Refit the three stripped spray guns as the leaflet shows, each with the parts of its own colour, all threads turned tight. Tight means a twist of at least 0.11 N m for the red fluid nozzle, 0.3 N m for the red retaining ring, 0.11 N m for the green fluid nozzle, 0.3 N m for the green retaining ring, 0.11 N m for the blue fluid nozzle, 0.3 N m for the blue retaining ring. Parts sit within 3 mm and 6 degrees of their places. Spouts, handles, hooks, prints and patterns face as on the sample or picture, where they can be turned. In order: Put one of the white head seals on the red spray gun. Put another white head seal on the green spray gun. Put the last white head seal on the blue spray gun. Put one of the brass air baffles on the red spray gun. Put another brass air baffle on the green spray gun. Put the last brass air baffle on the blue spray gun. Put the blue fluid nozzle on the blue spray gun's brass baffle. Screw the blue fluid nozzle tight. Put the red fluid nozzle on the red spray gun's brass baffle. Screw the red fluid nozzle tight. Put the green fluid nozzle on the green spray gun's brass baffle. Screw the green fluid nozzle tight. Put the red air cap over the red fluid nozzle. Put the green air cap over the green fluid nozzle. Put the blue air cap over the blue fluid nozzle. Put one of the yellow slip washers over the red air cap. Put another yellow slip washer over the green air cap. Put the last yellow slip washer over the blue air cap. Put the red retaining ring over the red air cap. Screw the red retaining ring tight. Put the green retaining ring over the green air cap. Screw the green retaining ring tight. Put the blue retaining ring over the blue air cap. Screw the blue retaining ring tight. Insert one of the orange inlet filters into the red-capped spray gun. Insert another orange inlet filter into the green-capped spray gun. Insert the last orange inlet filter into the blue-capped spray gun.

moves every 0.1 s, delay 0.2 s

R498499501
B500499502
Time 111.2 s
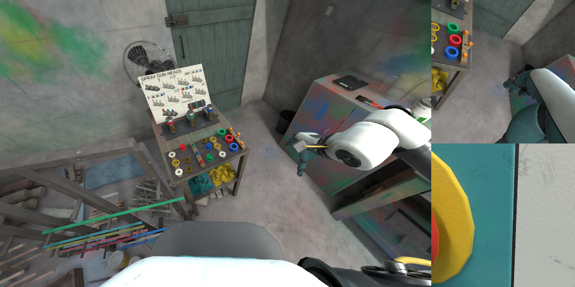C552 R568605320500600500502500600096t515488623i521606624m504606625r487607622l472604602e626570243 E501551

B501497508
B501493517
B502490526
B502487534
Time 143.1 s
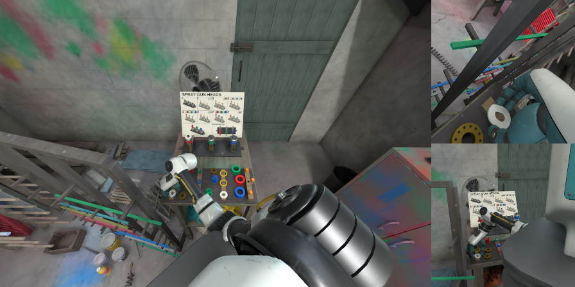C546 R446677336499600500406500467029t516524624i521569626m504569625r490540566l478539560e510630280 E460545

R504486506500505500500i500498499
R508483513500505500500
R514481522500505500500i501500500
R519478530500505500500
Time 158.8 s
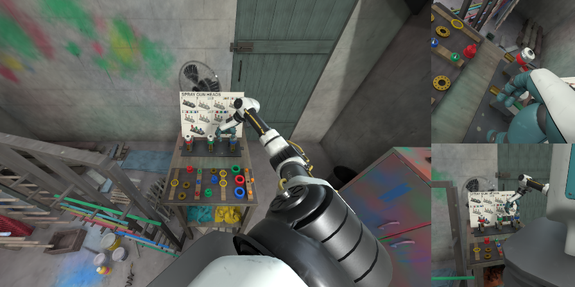C546 R510641393501600500400501505043t515518625i524576625m506576625r490540566l478539560e562601321 E460545

R448517455500503501500
R450520455500503501500
R453524456500504500500
R455527456500504500500
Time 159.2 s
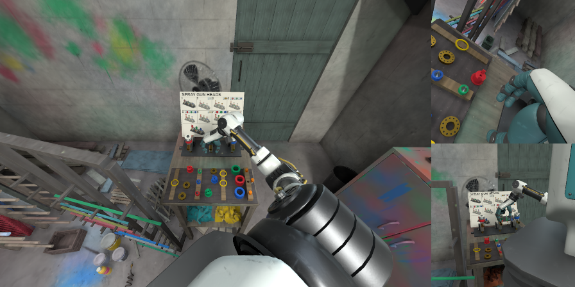C546 R490648376500600500400500509043t515518625i524576625m506576625r490540566l478539560e556614310 E460545

R456531456500504500500
R457532456500504500500
R461532459500504500500
R465531463501503500500
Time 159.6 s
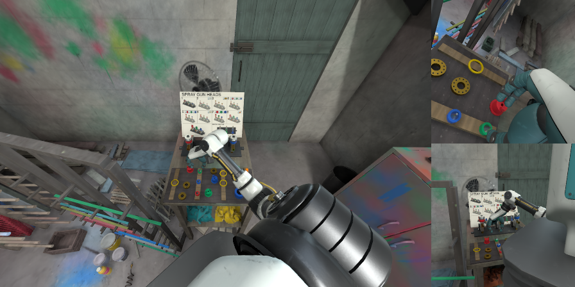C546 R473660359500600500401500514043t515518625i524576625m506576625r490540566l478539560e540628294 E460545

R475529473501502500500
R485525484
R494516493500501500500
hold
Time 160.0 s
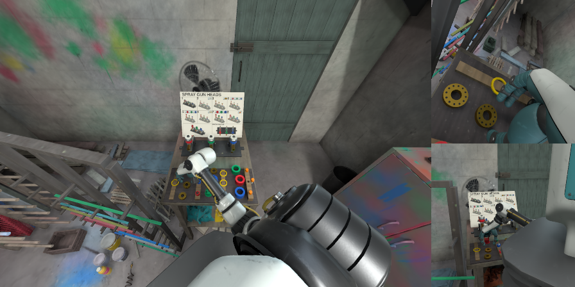C546 R463672349500600500402500518043t515518625i524576625m506576625r490540566l478539560e528633280 E460545

hold
hold
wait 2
R499499500
hold
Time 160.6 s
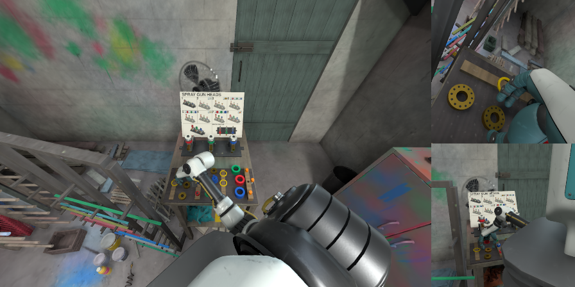C546 R462674348500600500402500518043t515518625i524576625m506576625r490540566l478539560e527633279 E460545

R499499501
hold
hold
hold
R500503499
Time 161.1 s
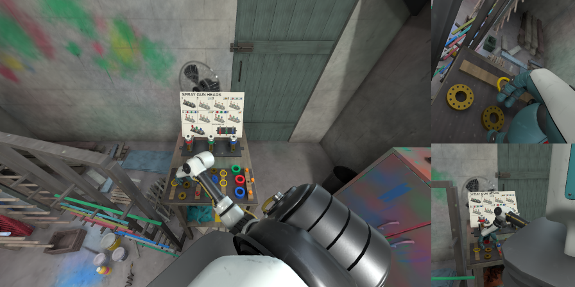C546 R462674348500600500402500518043t515518625i524576625m506576625r490540566l478539560e527633279 E460545

R500508499
R500510499500500501500
R500508499
R500504499
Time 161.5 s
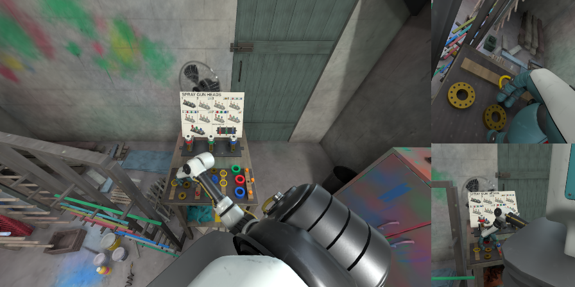C546 R462677348499600500402499518043t515518625i524576625m506576625r490540566l478539560e527633279 E460545

hold
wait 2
Rt500506500i500495500m500495500
hold
Ri500495500m500495500
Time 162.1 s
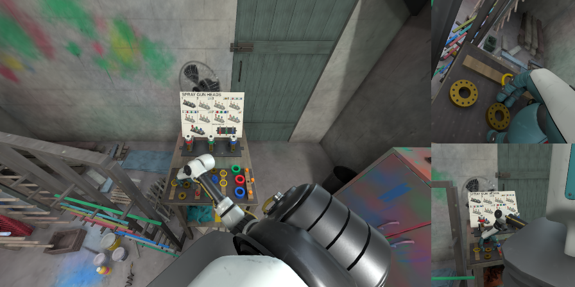C546 R462678348499600500402499518043t515518625i524575625m506576625r490540566l478539560e528633279 E460545

Rt500505500i500495500m500495500
Rt500501500i500498500m500498500
Rt500506499m500498499r500500499l500500499
Rt501512497i499497499m500496498r500500497l501500497
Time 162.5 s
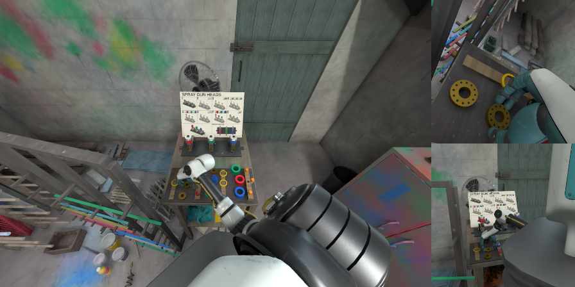C546 R462678348499600500402499518033t515522625i524570626m506570626r490540566l478539560e527633279 E460545

Rt501516496i499494498m500494497
Rr500500497l501501497
Ri499492499m500492498r500500497
Ri499493499r500500497l500500498
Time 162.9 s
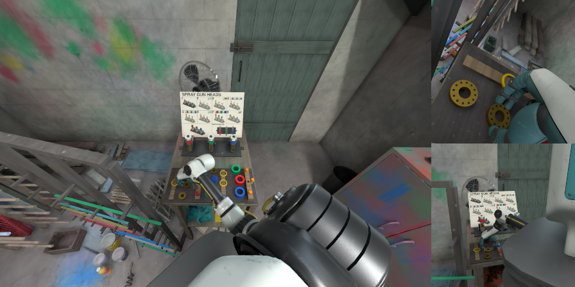C546 R462678348499600500402499518030t515524624i524570625m506570625r490540563l479539557e528633279 E460545

Rr500500497l500500498
hold
Rr500501497l500501498
R498496502
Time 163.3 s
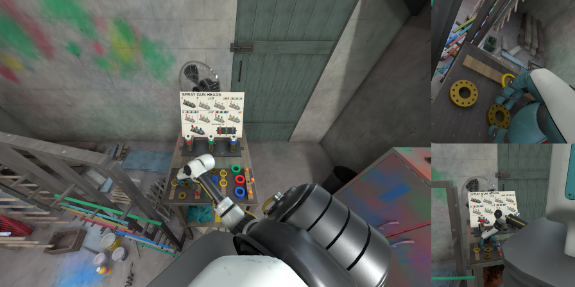C546 R462678348499600500402499518030t515524624i524569625m506570625r490540560l479540554e528633279 E460545

R496490508
R492482516r499501498l500501498
R489474523
R485467530
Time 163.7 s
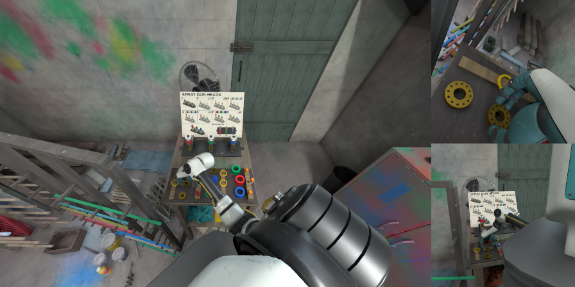C546 R461675351499600500402499518030t515524624i524569625m506570625r490541557l478541552e526632282 E460545

R483460537500500499500r500502499
R482457541
R483455544
R487457546
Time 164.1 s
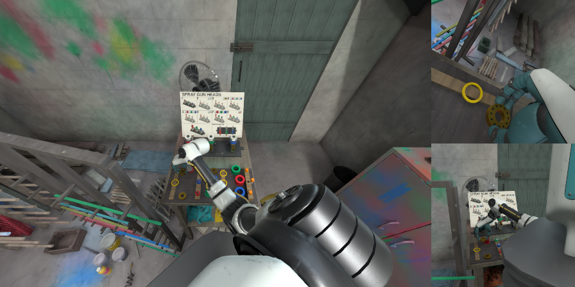C546 R455661365500600500402500518030t515524624i524569625m506570625r490543556l478542551e518626296 E460545

R493459549
R501463551
R509469552
R516475552
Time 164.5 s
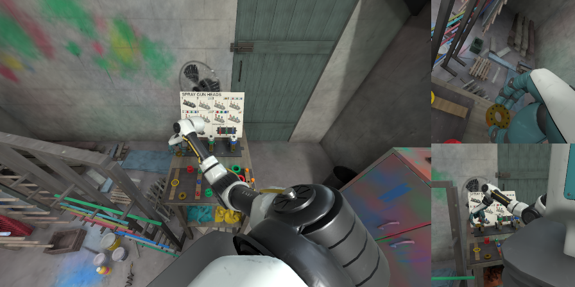C546 R452646384500600500402500518030t515524624i524569625m506570625r490543556l478542551e511613313 E460545

R521480550
R520488541
R515497529
R508503515
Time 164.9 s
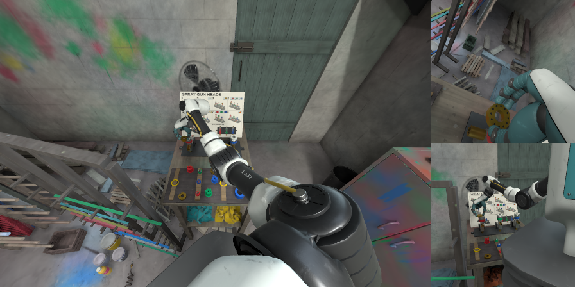C546 R458639403500600500402500518030t515524624i524569625m506570625r490543556l478542551e509596327 E460545

hold
hold
R500498498
hold
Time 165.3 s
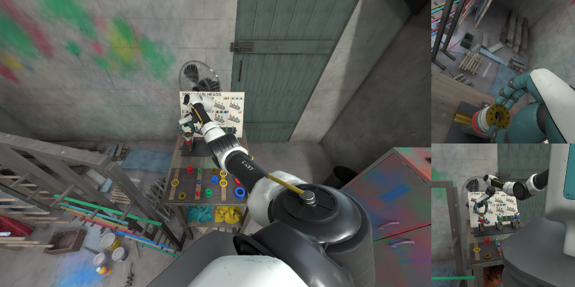C546 R460640408500600500402500518030t515524624i524569625m506570625r490543556l478542551e508590330 E460545

hold
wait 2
R500497497
R500497496
hold
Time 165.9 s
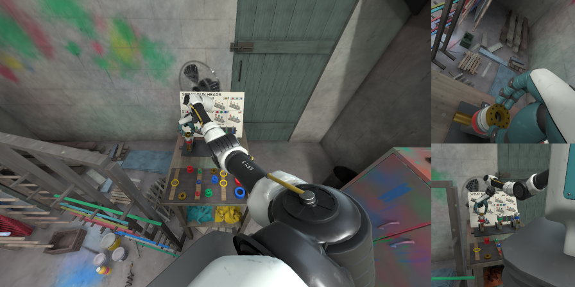C546 R460640408500600500402500518030t515524624i524569625m506570625r490543556l478542551e508590330 E460545

hold
Rt499514497
hold
hold
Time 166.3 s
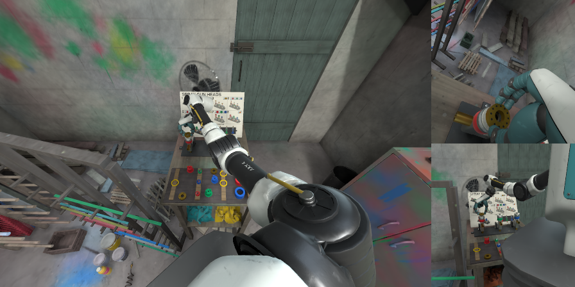C546 R460640407500600500402500518030t515524624i524569625m506570625r490543556l478542551e509591330 E460545

hold
R500498498501500501500
R500500498
R500503498
